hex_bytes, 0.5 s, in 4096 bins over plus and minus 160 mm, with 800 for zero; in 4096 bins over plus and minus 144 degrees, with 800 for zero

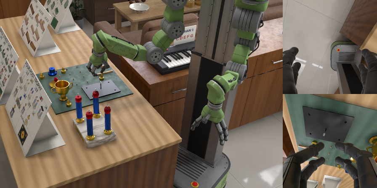R -201 1030 1665, -13 93 35, -76 13 -64, 22, tips 18 -19 147, 18 19 147, -18 19 146, -18 -19 146. L 346 1048 1196, 0 100 0, -78 0 63, 126, tips 18 74 147, 18 -74 147, -18 -74 147, -18 74 147. Base. Camera 1956, 2 58 82, 100 -4 0

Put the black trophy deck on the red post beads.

79368DACF8277A3943D3A800800800800800800800800800800800800800800800800800800000800800800800800800800800800800800800800800800
